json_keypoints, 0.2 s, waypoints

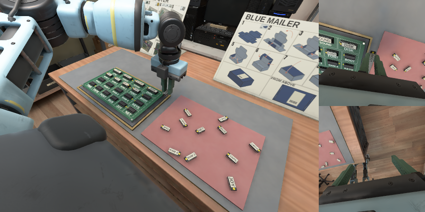R 436 -317 284, 0 0 -100, 0 -100 0, 110. L 517 280 80, 0 0 -100, 5 -100 0, 15. Base. Head 39 46. Camera 190 51 410, 53 44 -73, 63 -77 0
{"right": {"points": [435.8, -316.7, 403.8, 435.8, -251.7, 283.8, 435.8, -381.7, 283.8]}, "left": {"points": [516.8, 279.4, 199.5, 517.8, 262.2, 79.5, 515.9, 297.2, 79.6]}, "base": [0.0, 0.0, 0.000], "head": [0.686, 0.811]}

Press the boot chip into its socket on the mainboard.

{"right": {"points": [435.7, -316.7, 403.4, 435.7, -251.8, 283.4, 435.6, -381.8, 283.4]}, "left": {"points": [505.9, 297.5, 198.5, 511.9, 285.0, 78.5, 499.9, 310.7, 78.6]}, "head": [0.684, 0.811]}
